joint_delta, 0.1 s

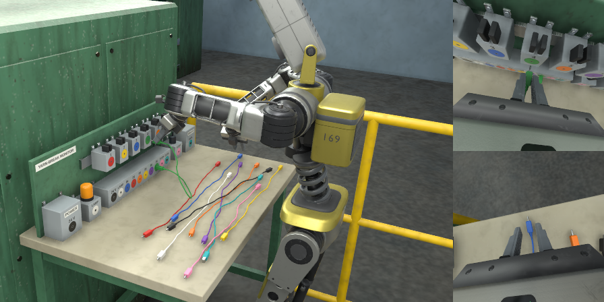R joints 84 59 -121 100 -126 83 -37, 396 -439 56, 1 -58 -81, -100 -2 1, 29. L joints 93 -4 -108 69 -119 67 -94, 573 -73 180, 59 1 -81, 1 -100 -1, 13. Torso joints 465. Base. Camera -263 1305 809, 35 -85 -38, -91 -40 6

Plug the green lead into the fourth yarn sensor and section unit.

L493493503460506482472487 B500500500
